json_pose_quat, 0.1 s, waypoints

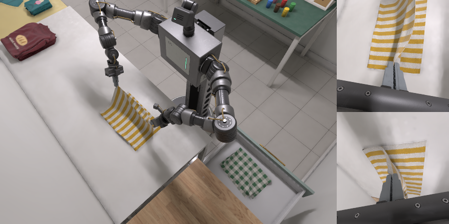R 488 -209 997, 34 38 -86, -93 -2 -37, 2. L 479 172 997, 33 -52 -79, -93 -2 -37, 2. Base. Camera 757 710 2197, -29 -39 -88, -77 64 -3
{"right": {"position": [0.488, -0.209, 0.997], "rotation": [0.265, -0.714, 0.648, 0.003], "gripper": 0.002}, "left": {"position": [0.479, 0.172, 0.997], "rotation": [0.059, 0.637, -0.698, 0.321], "gripper": 0.002}, "base": [0.000, 0.000, 0.000]}

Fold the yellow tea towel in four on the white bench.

{"right": {"position": [0.523, -0.213, 1.037], "rotation": [0.269, -0.713, 0.648, 0.004], "gripper": 0.001}, "left": {"position": [0.513, 0.182, 1.037], "rotation": [0.065, 0.634, -0.697, 0.328], "gripper": 0.000}}
